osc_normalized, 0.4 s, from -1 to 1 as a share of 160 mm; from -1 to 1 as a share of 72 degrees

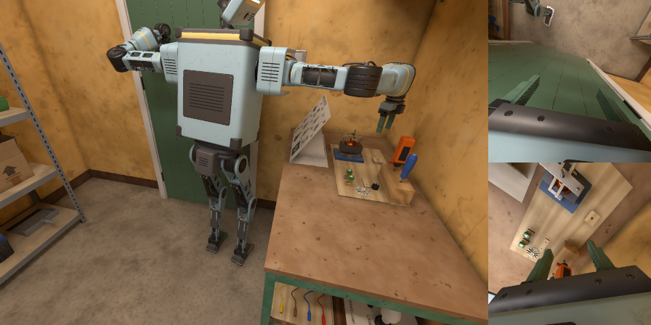R 183 -707 224, 0 0 -100, 87 -49 0, 66. L 191 515 368, 1 0 -100, -26 96 0, 110. Base. Camera -931 -560 602, 77 37 -52, 45 -90 1

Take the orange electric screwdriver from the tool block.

[-0.453, -0.358, 0.215, -0.003, 0.001, -0.481, -0.20, 0.000, 0.000, 0.000, 0.000, 0.000, 0.000, -1.00, 0.000, 0.000, 0.000]
